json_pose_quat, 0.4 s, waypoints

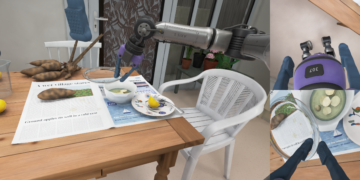R 503 -494 157, 38 2 -92, -92 -5 -38, 11. L 372 -62 377, 0 0 -100, 0 -100 0, 100. Camera 212 70 414, 33 -83 -44, -91 -41 9
{"right": {"position": [0.503, -0.494, 0.157], "rotation": [0.142, -0.712, 0.675, -0.134], "gripper": 0.011}, "left": {"position": [0.372, -0.062, 0.377], "rotation": [0.000, 1.000, 0.000, 0.000], "gripper": 0.100}}

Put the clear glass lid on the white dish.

{"right": {"position": [0.476, -0.597, 0.133], "rotation": [0.141, -0.708, 0.678, -0.137], "gripper": 0.000}}
